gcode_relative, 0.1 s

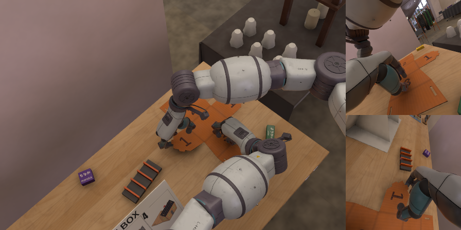R 796 -248 42, -14 -24 -96, 47 84 -28, 37, tips 22 19 142, 23 97 144, 8 54 93. L 659 -338 29, 37 -10 -92, -89 24 -39, 16, tips 22 -40 152, 30 -76 155, 6 -77 154. Base. Camera 435 213 1192, 32 -40 -86, -85 -51 -8

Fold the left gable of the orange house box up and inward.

T1 G91 G1 X-3.5 Y-3.8 Z4.9 A0.0 B0.0 C0.0 S36.7
T2 G91 G1 X0.0 Y0.0 Z0.0 A0.0 B0.0 C0.0 S33.0
